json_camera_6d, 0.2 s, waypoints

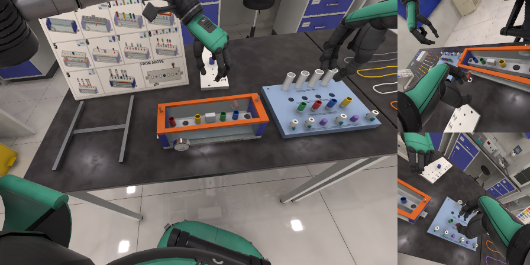R 274 -128 331, 6 56 82, -4 -82 57, 23, tips 15 28 124, 23 66 125, 6 66 125, -10 40 66, -21 40 60. L 36 -169 470, 9 57 81, -83 -40 38, 35, tips 15 -21 124, 24 -71 125, 6 -71 125, -10 -40 66, -22 -39 60. Base. Head 17 46. Camera 1231, -5 -56 -83
{"right": {"position": [0.274, -0.128, 0.331], "rotation": [-0.997, 0.069, 0.027, -0.042, -0.823, 0.567], "gripper": 0.023, "thumb": [0.015, 0.028, 0.124], "index": [0.023, 0.066, 0.125], "middle": [0.006, 0.066, 0.125], "ring": [-0.010, 0.040, 0.066], "little": [-0.021, 0.040, 0.060]}, "left": {"position": [0.036, -0.169, 0.470], "rotation": [-0.545, 0.713, -0.440, -0.833, -0.402, 0.381], "gripper": 0.035, "thumb": [0.015, -0.021, 0.124], "index": [0.024, -0.071, 0.125], "middle": [0.006, -0.071, 0.125], "ring": [-0.010, -0.040, 0.066], "little": [-0.022, -0.039, 0.060]}, "base": [0.000, 0.000, 0.000], "head": [0.300, 0.800]}

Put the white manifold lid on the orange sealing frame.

{"right": {"position": [0.274, -0.128, 0.331], "rotation": [-0.997, 0.069, 0.027, -0.042, -0.823, 0.566], "gripper": 0.023, "thumb": [0.015, 0.028, 0.124], "index": [0.023, 0.066, 0.125], "middle": [0.007, 0.067, 0.125], "ring": [-0.010, 0.041, 0.065], "little": [-0.022, 0.039, 0.059]}, "left": {"position": [0.037, -0.184, 0.482], "rotation": [-0.400, 0.776, -0.487, -0.911, -0.281, 0.301], "gripper": 0.036, "thumb": [0.015, -0.021, 0.125], "index": [0.024, -0.073, 0.125], "middle": [0.006, -0.073, 0.126], "ring": [-0.010, -0.040, 0.067], "little": [-0.022, -0.040, 0.059]}, "base": [0.000, 0.000, 0.000], "head": [0.300, 0.800]}
